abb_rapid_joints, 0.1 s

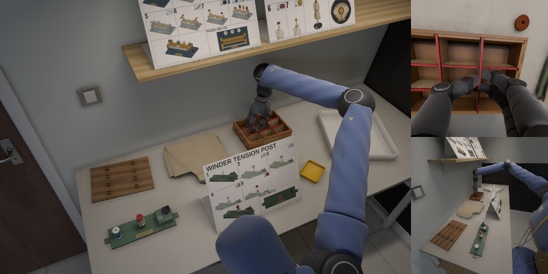R joints 121 42 -135 75 -72 31 29, 884 -503 64, -1 6 -100, 0 100 6, 0, tips 0 -10 176, 15 10 178, -15 10 177. Torso joints 502. Base. Camera -87 212 1184, 64 -28 -71, -40 -92 0
MoveAbsJ [120.6,42.0,-134.5,74.7,-72.4,30.6,28.8], vmax, fine, tool0;
g_MoveTo 0.0;
Set_thumb [0.0,-10.0,175.7];
Set_index [15.2,9.6,178.1];
Set_middle [-15.2,9.7,177.3];
Set_torso [502.0];
Set_base [0.0,0.0,0.0];

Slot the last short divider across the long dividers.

MoveAbsJ [120.1,42.2,-134.4,74.8,-72.0,30.2,28.9], vmax, fine, tool0;
Set_thumb [0.0,17.2,160.6];
Set_index [15.2,-16.1,165.1];
Set_middle [-15.2,-14.1,164.4];
